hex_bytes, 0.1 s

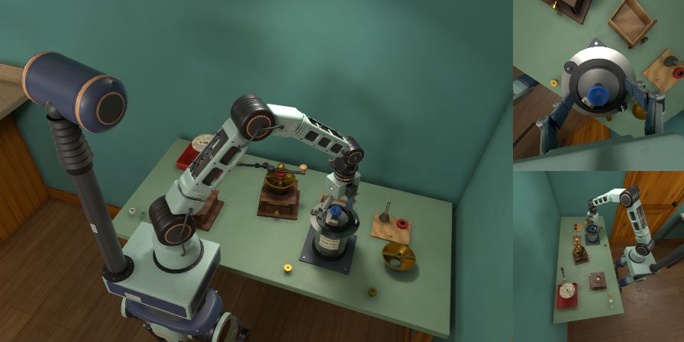R 274 1080 946, -1 100 0, 82 1 57, 112. Base. Camera 1274, 0 68 73, 100 -1 0

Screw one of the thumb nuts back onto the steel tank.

8027FD7CA800800800305800800800
